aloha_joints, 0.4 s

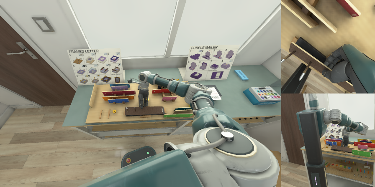R joints 48 39 -66 81 86 -94 49, 406 -125 838, -88 27 -39, 41 -1 -91, 7, tips 15 36 125, 21 58 126, 4 58 125, -12 56 122, -27 55 109. Torso joints 755. Base. Head -18 56. Camera 121 -26 1465, 53 -17 -83, -31 -95 0
[0.832, 0.685, -1.157, 1.408, 1.500, -1.647, 0.856, 0.08, 0.015, 0.036, 0.125, 0.021, 0.058, 0.126, 0.004, 0.058, 0.125, -0.012, 0.056, 0.122, -0.027, 0.055, 0.109, 0.755, 0.000, 0.000, 0.000, -0.319, 0.977]

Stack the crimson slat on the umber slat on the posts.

[0.865, 0.682, -1.147, 1.394, 1.497, -1.667, 0.849, 0.09, 0.015, 0.035, 0.125, 0.021, 0.059, 0.126, 0.004, 0.059, 0.125, -0.012, 0.058, 0.122, -0.027, 0.056, 0.109, 0.755, 0.000, 0.000, 0.000, -0.318, 0.977]
